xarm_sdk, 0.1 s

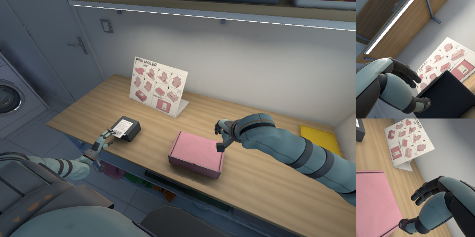R 419 46 1068, 5 4 -100, 81 58 7, 39, tips 13 13 104, 17 64 105, 4 64 105. L 323 556 878, 87 3 -50, -50 -2 -87, 31, tips 13 -18 105, 18 -61 105, 3 -61 105. Base. Head 27 46. Camera 76 39 1502, 61 32 -73, 45 -89 -1
right.set_servo_cartesian([419.1, 45.6, 1067.8, 176.2, 0.1, 125.7])
right.set_gripper_position(406)
right.move_thumb(12.6, 12.9, 104.3)
right.move_index(17.4, 63.9, 105.0)
right.move_middle(3.6, 64.1, 105.2)
left.set_servo_cartesian([322.8, 556.2, 878.2, -119.9, -0.4, -87.9])
left.set_gripper_position(322)
left.move_thumb(12.6, -17.6, 104.5)
left.move_index(17.9, -60.8, 105.4)
left.move_middle(3.4, -60.7, 105.0)
base.move(0.0, 0.0, 0.0)
head.move(26.9, 45.6)

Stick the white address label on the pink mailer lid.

right.set_servo_cartesian([419.1, 45.9, 1067.8, 176.1, 0.2, 125.8])
right.set_gripper_position(365)
right.move_thumb(12.6, 13.9, 104.2)
right.move_index(17.4, 62.9, 105.0)
right.move_middle(3.7, 62.4, 105.2)
left.set_servo_cartesian([338.5, 556.8, 878.2, -120.1, -0.3, -87.7])
left.set_gripper_position(320)
left.move_thumb(12.7, -17.0, 104.5)
left.move_index(17.9, -61.4, 105.4)
left.move_middle(3.3, -61.1, 105.0)
